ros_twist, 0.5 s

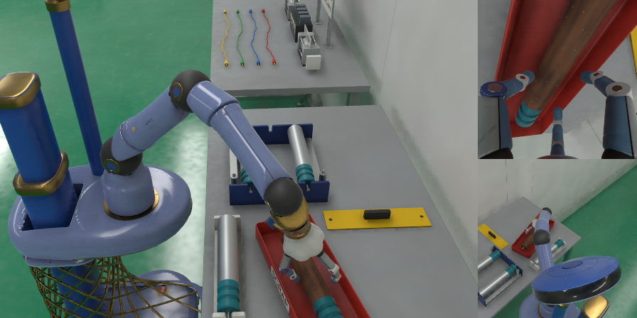R 537 -335 67, 33 7 -94, 92 21 34, 83, tips 0 -49 147, 42 25 147, -43 26 147. Base. Camera 350 -1030 913, 2 80 -60, 100 -4 -2

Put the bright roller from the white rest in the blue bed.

twist: {linear: {x: -0.116, y: 0.027, z: 0.127}, angular: {x: 0.03, y: -0.17, z: -0.13}}
gripper: {position: 0.086}
thumb: {thumb_x: 0.000, thumb_y: 0.003, thumb_z: -0.001}
index: {index_x: -0.003, index_y: -0.003, index_z: 0.000}
middle: {middle_x: 0.004, middle_y: -0.002, middle_z: 0.000}
cmd_vel: {linear: {x: 0.000, y: 0.000}, angular: {z: 0.000}}
